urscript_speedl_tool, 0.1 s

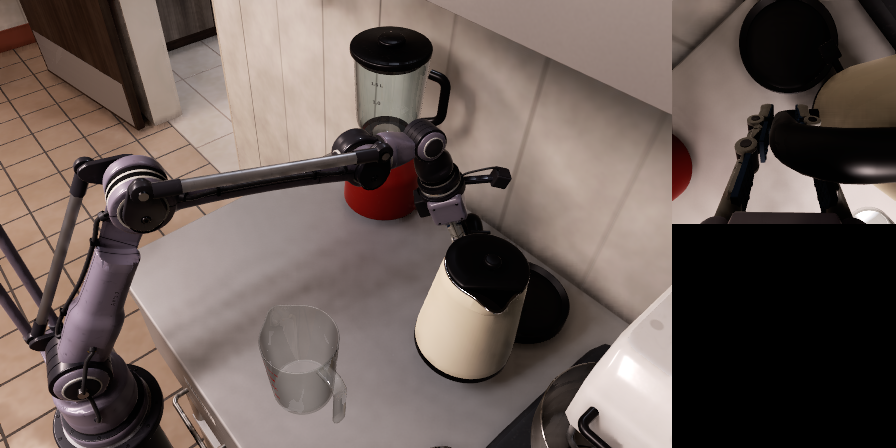R 213 697 640, 38 92 1, -4 3 -100, 24. Camera 1752, 0 71 70, 100 1 0

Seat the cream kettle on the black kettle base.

speedl(in_tool([-0.003, -0.059, -0.011, 0.31, -0.02, -0.62]), a=5)
rq_move(255)
